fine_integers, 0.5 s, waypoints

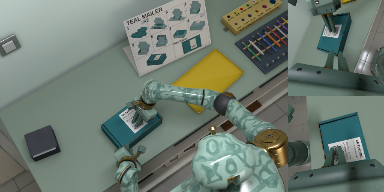R 504 -6 99, -3 46 -89, 100 9 1, 12. L 406 96 149, 59 -39 -71, -80 -17 -57, 14. Base. Camera -35 314 1570, 38 -26 -89, -57 -82 -1
50437,-634,9888,-18590,-20311,-4658,1178,40579,9559,14917,-20021,19316,-11310,1400,0,0,0

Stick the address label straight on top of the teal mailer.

49622,-699,8035,-18549,-20278,-4600,1177,40599,9581,14903,-20025,19308,-11305,1400,22,-8,-3
